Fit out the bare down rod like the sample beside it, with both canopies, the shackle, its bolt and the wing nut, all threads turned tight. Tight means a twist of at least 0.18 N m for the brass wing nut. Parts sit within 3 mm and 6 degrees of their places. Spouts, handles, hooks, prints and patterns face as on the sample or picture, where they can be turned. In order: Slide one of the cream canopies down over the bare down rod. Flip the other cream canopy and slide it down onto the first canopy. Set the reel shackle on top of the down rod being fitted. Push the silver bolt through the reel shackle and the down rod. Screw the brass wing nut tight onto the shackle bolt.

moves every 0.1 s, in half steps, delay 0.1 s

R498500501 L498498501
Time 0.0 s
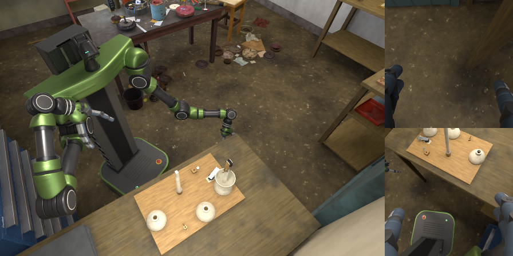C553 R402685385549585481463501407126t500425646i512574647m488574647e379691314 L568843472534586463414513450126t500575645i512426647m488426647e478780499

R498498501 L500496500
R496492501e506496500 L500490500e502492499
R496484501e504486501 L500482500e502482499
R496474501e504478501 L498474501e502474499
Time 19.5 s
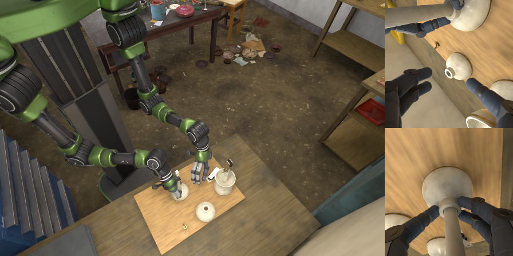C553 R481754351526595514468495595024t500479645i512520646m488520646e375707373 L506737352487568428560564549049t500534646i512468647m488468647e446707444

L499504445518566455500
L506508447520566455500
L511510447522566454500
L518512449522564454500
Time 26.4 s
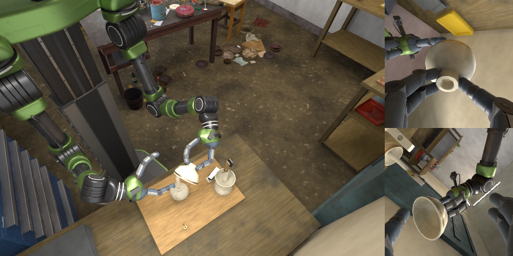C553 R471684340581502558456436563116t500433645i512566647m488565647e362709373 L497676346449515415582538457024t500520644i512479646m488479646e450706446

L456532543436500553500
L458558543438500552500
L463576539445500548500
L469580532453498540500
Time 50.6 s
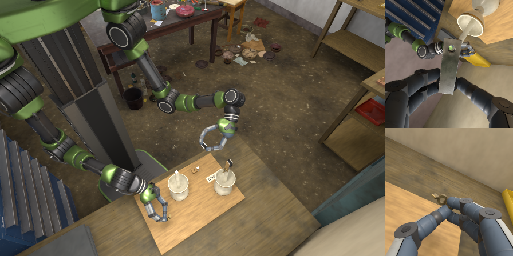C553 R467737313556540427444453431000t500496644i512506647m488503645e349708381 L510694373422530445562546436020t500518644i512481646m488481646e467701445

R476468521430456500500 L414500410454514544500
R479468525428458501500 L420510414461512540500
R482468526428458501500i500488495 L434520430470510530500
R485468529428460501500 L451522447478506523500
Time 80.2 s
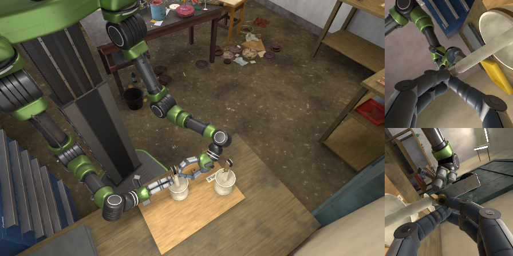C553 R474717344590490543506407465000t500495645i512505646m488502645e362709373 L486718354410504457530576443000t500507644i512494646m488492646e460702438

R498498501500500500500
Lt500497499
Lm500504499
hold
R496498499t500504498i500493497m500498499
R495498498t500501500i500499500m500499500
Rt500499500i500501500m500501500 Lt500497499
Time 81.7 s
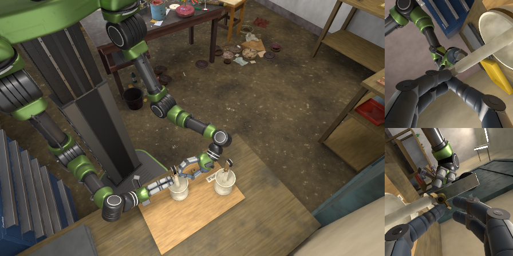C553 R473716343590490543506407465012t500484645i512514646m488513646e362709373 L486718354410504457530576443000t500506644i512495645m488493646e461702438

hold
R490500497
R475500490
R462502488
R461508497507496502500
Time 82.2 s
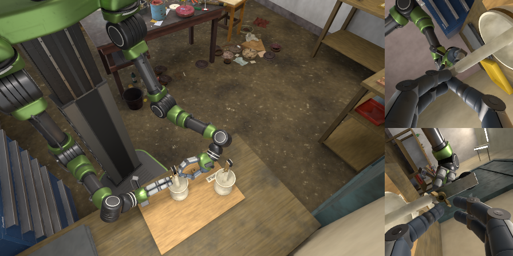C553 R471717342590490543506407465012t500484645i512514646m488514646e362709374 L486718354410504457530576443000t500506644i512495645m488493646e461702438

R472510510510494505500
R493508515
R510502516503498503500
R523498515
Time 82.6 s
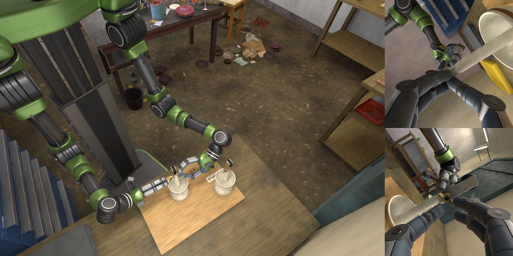C553 R468718344589490545509408461012t500484645i512514646m488514646e360709375 L486718354410504457530576443000t500506644i512495645m488493646e461702438

R524498515516498509500
R517500511556498526500
R505502509593498545500
R496502508616500556500
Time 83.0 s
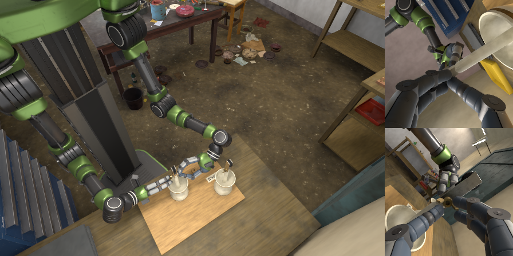C553 R472718346590490543518419444012t500484645i512514646m488514647e362709373 L486718354410504457530576443000t500506644i512495645m488493646e461702438

R495502508622498562500
R492500507623496564500
R494500506623494564500
R494498506623494564500 Lt500497499i500503500m500502499
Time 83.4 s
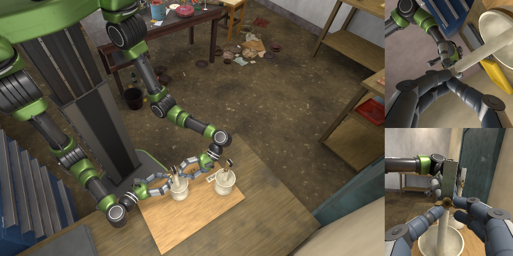C553 R471719347593496538538500407013t500484645i512514646m488514647e365708370 L486718354410504457530576443000t500506644i512495645m488495646e461702438

R494496506607494555500 Lt500498499i500502500
R494496506568496535500t500501501i500500501
R494498502515500507500 Lt500497499i500502499m500502499
R490502495453504475500
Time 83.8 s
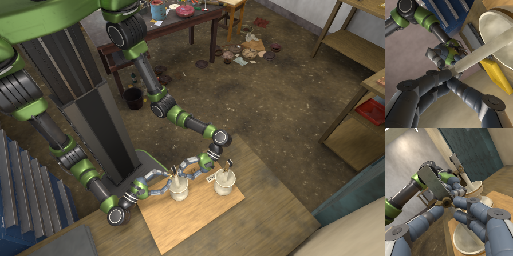C553 R471719348592501540534550420013t500484646i512515647m488514647e365708371 L486718354410504457530576443000t500506644i512496645m488495645e461702438

R485504488406508451500 Lt500495498i500504499m500503499
R481502483381508437500
R479500484374506435500t500500499 Lt500494497i500505498m500504498
R480498486372502436500i500500499 Lt500493497i500505498m500505498
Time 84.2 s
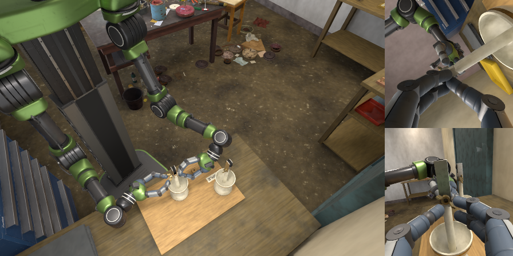C553 R469719345593495536536491407012t500485646i512515647m488514647e364709371 L486718354410504457530576443000t500505644i512496645m488496645e461702438

R485496488372500436500
R492494490371500438500 Li500505498
R496494495370500441500
R497492499368502441500
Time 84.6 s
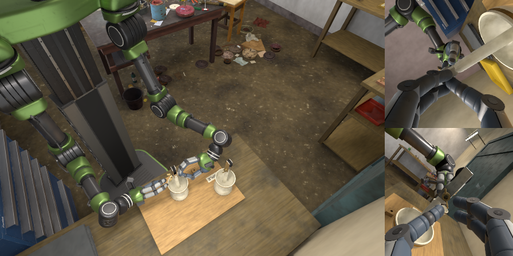C553 R467718343589489543512412453012t500485645i512514646m488514647e361709375 L486718354410504457530576443000t500504644i512497645m488496645e461702438

R496490501368504441500
R496490501368508441500
R495490504368510441500
R496492506371510438500
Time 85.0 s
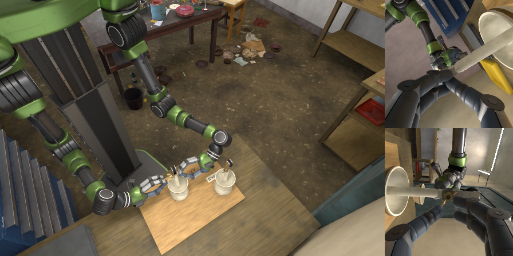C553 R467717343587493548480404522012t500485645i512515646m488514647e355708381 L486718354410504457530576443000t500504644i512497645m488496645e461702438

R496492506380510439500
R495496504400508447500
R497498503416508456500 Lt500493497
R497500503426506461500
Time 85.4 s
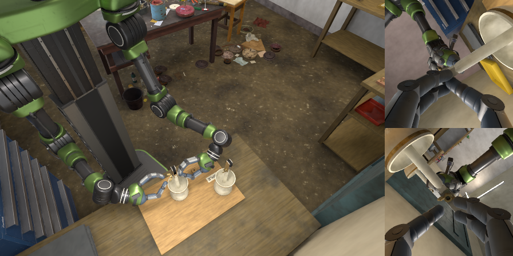C553 R466716344587495549455452576012t500485645i512515646m488514647e346707388 L486718354410504457530576443000t500504644i512497645m488496645e461702438

R509500507447506470500
R524500513
R527498516505500502500
R519498510534498517500
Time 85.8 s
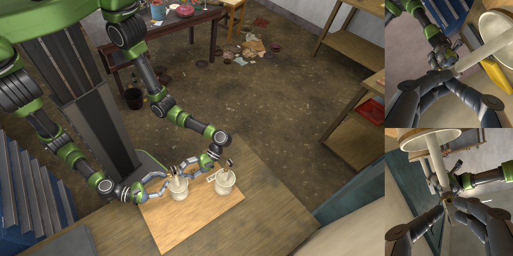C553 R469716345588495547452483586012t500485645i512515646m488514647e344706388 L486718354410504457530576443000t500504644i512497645m488496645e461702438

R508498504553496528500
R504500499561498533500
R503502497577496542500
R502504495596496553500
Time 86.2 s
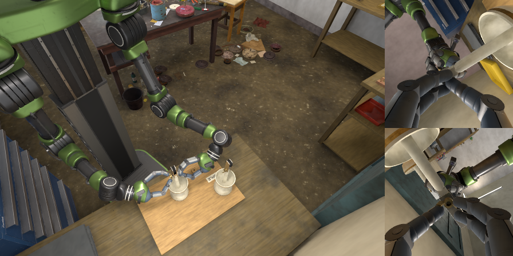C553 R471716347588495548456450575012t500485645i512515646m488514647e346707386 L486718354410504457530576443000t500504643i512497645m488496645e461702438

R500506494613494559500
R500506494624492561500
R499506496629492562500t500499501i500499501
R498506501631492561500
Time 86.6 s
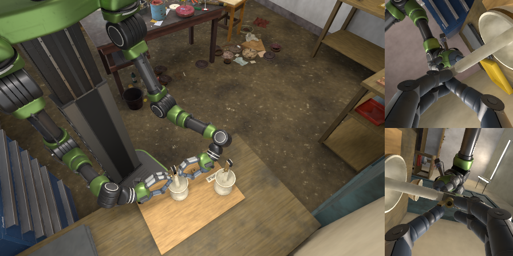C553 R472717346588493547481404520012t500485645i512515646m488514647e353708381 L486718354410504457530576443000t500504643i512497645m488497645e461702438

R496506501631494561500
R497504503631494561500
R496502506631496561500
R495502508631498561500i500499499
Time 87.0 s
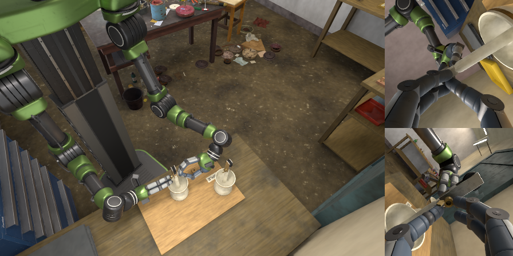C553 R472719346590491542522426437013t500484646i512514647m488514647e363709372 L486718354410504457530576443000t500504643i512497645m488497645e461702438

R495500508629498562500t500500499
R494500506628496564500i500500499
R494498506628494564500t500501499
R494496506628494564500i500501500
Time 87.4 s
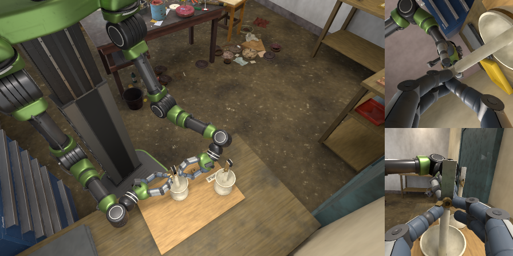C553 R471719347592496538537493408013t500483645i512513646m488514647e365708370 L486718354410504457530576443000t500504643i512497645m488497645e461702438

R494496506599494551500 Li500505498
R493498505558496530500
hold
Ri500501500
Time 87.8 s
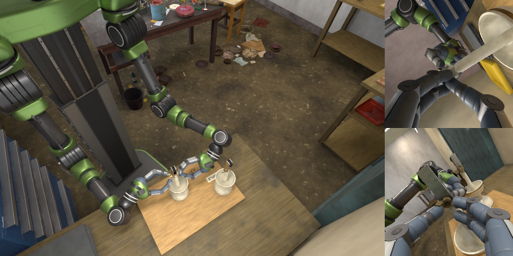C553 R471719348592502540534551421013t500484645i512514646m488514647e365708371 L486718354410504457530576443000t500504643i512497645m488497645e461702438

hold
Rt500502500 L498498501
hold
hold
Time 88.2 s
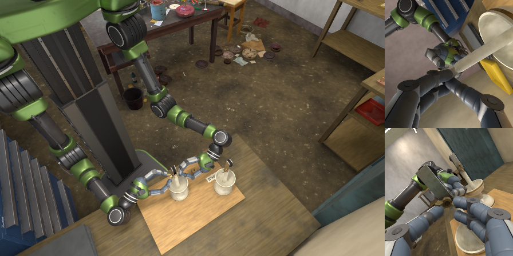C553 R471719348592502540533552421012t500485645i512515646m488514647e365708371 L486718354410504457530576443000t500504643i512497645m488497645e461702438

Ri500500501
hold
L498498501
Rt500499500
R498498501
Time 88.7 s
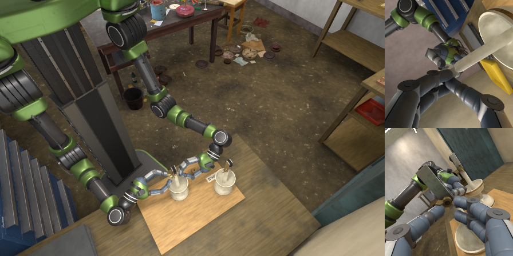C553 R471719348592502540533552421012t500485645i512515647m488514647e365708371 L486718354410504457530576443000t500504643i512497645m488497645e461702438

hold
Ri500500499 Lt500494497
L494498500500496500500t500500499i500499499m500499499
L492498501500494500500t500509501i500491501m500492501
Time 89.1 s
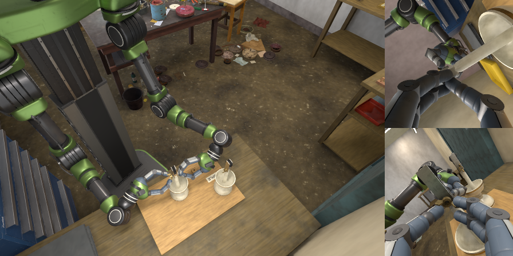C553 R471719348592502540533552421013t500484645i512515647m488514647e365708371 L486718354410504457530576443000t500504643i512497645m488497645e461702438

L492498501500494500500t500513502i500487502m500488502
Lt500511502i500487502m500488502
L492498501i500488502m500488502
L489498500i500491502m500490503
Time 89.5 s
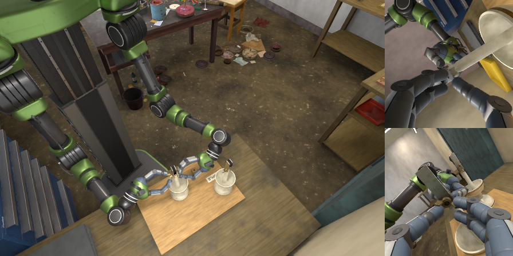C553 R471719348592502540533552421013t500484645i512515646m488514647e365708371 L486718354411504455532576444012t500516645i512486646m488488646e459703440

L491498499i500498501m500497501
Li500502500
hold
hold
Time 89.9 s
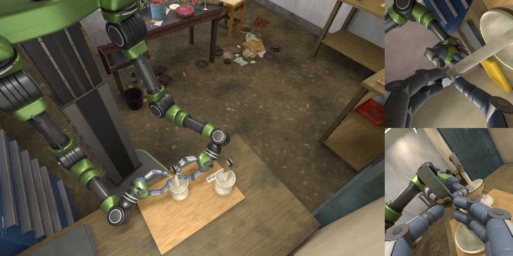C553 R471719348592502540533552421013t500484645i512515646m488514647e365708371 L485718353411504454532576444016t500517645i512482647m488485646e459703440

Lt500499500i500502500m500499501
Lt500496500i500505500m500503501
Li500505500m500503501
Lt500495500i500506500m500504501
Lt500495500i500506500m500505500
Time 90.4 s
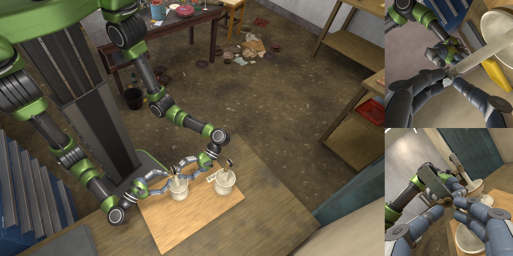C553 R471719348592502540533552421013t500484645i512515646m488514647e365708371 L485717354411504454532576444010t500514645i512487647m488486646e459703440

Lt500495500i500501500m500505500
Lt500501500m500505500
Lt500498499i500503499m500499500
Lt500494498i500506498m500502499
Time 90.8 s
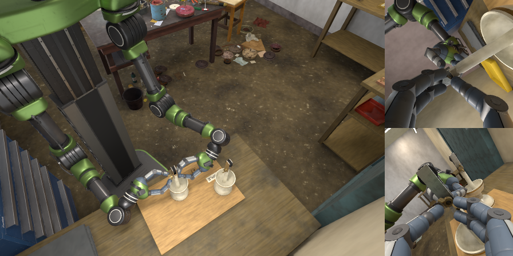C553 R471719348592502540533552421013t500484645i512515646m488514647e365708371 L485717354411504455532576444005t500511646i512489648m488490646e459703440

Lt500490496i500509497m500505498
Lt500488494i500511495m500507497
Lt500488495
L495498498
